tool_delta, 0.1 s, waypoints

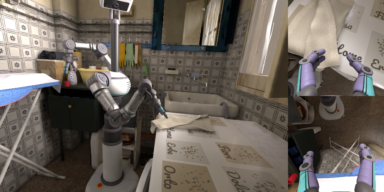R -490 72 923, 0 100 0, -15 0 -99, 83, tips 0 -50 96, 8 49 97, -8 49 97. L 112 236 633, 59 80 11, 17 1 -99, 40, tips 0 26 96, 8 -25 97, -8 -25 97. Camera 316, 1 23 97, 100 -5 0

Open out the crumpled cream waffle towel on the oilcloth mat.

R500500500 L473507529518476500487t500493500i500507500m500507500
